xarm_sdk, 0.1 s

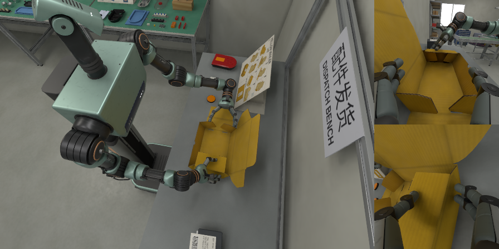R 489 -99 92, 58 52 -63, 28 -85 -45, 66, tips 0 -42 146, 12 41 147, -12 41 146. L 486 158 137, -2 -99 -11, -100 2 1, 122, tips 0 70 146, 12 -69 146, -12 -69 147. Base. Camera 484 -371 1076, -18 44 -88, 97 22 -9
right.set_servo_cartesian([489.3, -99.3, 92.5, -144.3, -39.5, -6.5])
right.set_gripper_position(446)
right.move_thumb(0.0, -42.3, 145.6)
right.move_index(11.5, 41.0, 146.9)
right.move_middle(-11.5, 40.7, 146.4)
left.set_servo_cartesian([486.3, 157.6, 137.0, 175.3, -83.5, -86.7])
left.set_gripper_position(826)
left.move_thumb(0.0, 70.3, 145.7)
left.move_index(11.5, -69.2, 146.4)
left.move_middle(-11.5, -69.3, 146.6)
base.move(0.0, 0.0, 0.0)

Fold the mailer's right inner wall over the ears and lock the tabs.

right.set_servo_cartesian([489.2, -100.3, 90.2, -144.9, -39.5, -6.1])
right.set_gripper_position(346)
right.move_thumb(0.0, -37.7, 145.5)
right.move_index(11.5, 40.7, 146.9)
right.move_middle(-11.5, 41.1, 146.4)
left.set_servo_cartesian([477.2, 162.0, 125.9, 183.3, -83.3, -95.1])
left.set_gripper_position(850)
left.move_thumb(0.0, 75.3, 145.7)
left.move_index(11.5, -73.8, 146.4)
left.move_middle(-11.5, -74.2, 146.7)
